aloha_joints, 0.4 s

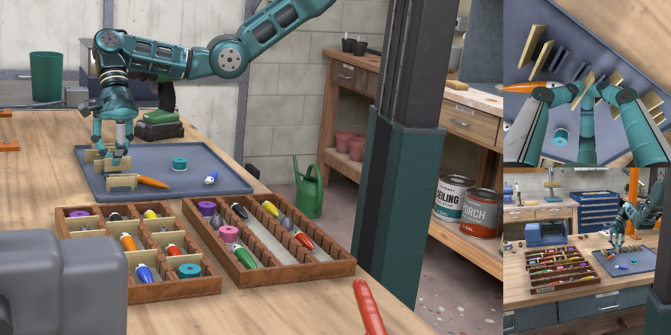R joints -1 42 56 40 -107 84, 580 80 51, 0 0 -100, 29 -96 0, 0, tips 0 -11 152, 6 3 151, -5 3 151. Torso joints 770. Base. Camera 538 1486 490, -18 -94 -30, -98 16 8
[-0.023, 0.740, 0.985, 0.706, -1.864, 1.461, 0.00, 0.000, -0.011, 0.152, 0.006, 0.003, 0.151, -0.005, 0.003, 0.151, 0.770, 0.000, 0.000, 0.000]

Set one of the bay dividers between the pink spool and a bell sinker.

[-0.089, 0.689, 1.203, 0.744, -1.940, 1.634, 0.15, 0.000, 0.013, 0.137, -0.020, -0.011, 0.130, 0.019, -0.011, 0.130, 0.770, 0.000, 0.000, 0.000]
